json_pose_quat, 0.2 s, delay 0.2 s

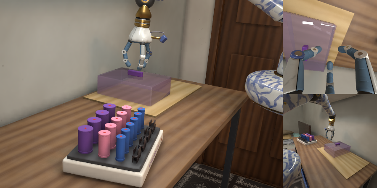R 608 268 163, 4 5 -100, 27 96 6, 52, tips 0 -34 147, 29 17 147, -30 17 147. Base. Camera -3 1322 445, 46 -83 -31, -86 -50 6
{"arm": {"position": [0.608, 0.268, 0.163], "rotation": [0.016, 0.135, 0.990, 0.026], "gripper": 0.052, "thumb": [0.000, -0.034, 0.147], "index": [0.029, 0.017, 0.147], "middle": [-0.030, 0.017, 0.147]}, "base": [0.000, 0.000, 0.000]}

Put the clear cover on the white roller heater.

{"arm": {"position": [0.658, 0.199, 0.141], "rotation": [0.007, 0.027, 1.000, 0.004], "thumb": [0.000, -0.033, 0.147], "index": [0.030, 0.017, 0.147], "middle": [-0.029, 0.017, 0.147]}}
